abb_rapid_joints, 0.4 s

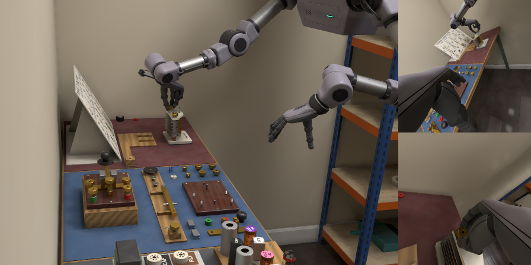R joints 45 -1 32 -21 -111 149, 512 -338 131, -4 -2 -100, -86 -51 5, 19, tips 13 29 124, 22 64 125, 5 62 124, -12 43 56, -28 40 51. L joints -17 37 127 56 -68 -30, 368 289 189, 3 -4 -100, -64 77 -5, 96, tips 15 12 123, 26 -105 124, 5 -106 125, -16 -106 122, -40 -102 103. Torso joints 564. Base. Camera 1276 1428 721, -43 -84 -34, -90 44 5
T_ROB_R: MoveAbsJ [44.8,-1.3,31.6,-20.7,-111.2,149.0], vmax, fine, tool0;
T_ROB_R: g_MoveTo 18.5;
T_ROB_R: Set_thumb [13.0,29.5,124.1];
T_ROB_R: Set_index [22.0,64.4,125.3];
T_ROB_R: Set_middle [5.0,61.6,124.5];
T_ROB_R: Set_ring [-11.8,42.9,55.9];
T_ROB_R: Set_little [-27.7,40.2,51.1];
T_ROB_L: MoveAbsJ [-16.8,36.8,126.6,55.5,-67.9,-30.3], vmax, fine, tool0;
T_ROB_L: g_MoveTo 96.0;
T_ROB_L: Set_thumb [15.0,12.0,123.1];
T_ROB_L: Set_index [25.9,-105.4,124.4];
T_ROB_L: Set_middle [5.0,-106.2,125.3];
T_ROB_L: Set_ring [-16.1,-106.3,121.7];
T_ROB_L: Set_little [-39.7,-102.0,103.2];
Set_torso [564.5];
Set_base [0.0,0.0,0.0];

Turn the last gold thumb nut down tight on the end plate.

T_ROB_R: MoveAbsJ [34.9,-3.7,47.2,-34.0,-107.7,127.1], vmax, fine, tool0;
T_ROB_R: g_MoveTo 21.9;
T_ROB_R: Set_thumb [13.2,27.1,124.1];
T_ROB_R: Set_index [22.1,67.1,125.2];
T_ROB_R: Set_middle [5.0,64.4,124.4];
T_ROB_R: Set_ring [-11.7,43.0,55.9];
T_ROB_R: Set_little [-27.6,40.3,51.2];
T_ROB_L: MoveAbsJ [-16.9,36.8,126.7,55.5,-67.8,-30.3], vmax, fine, tool0;
Set_base [0.1,0.1,0.0];
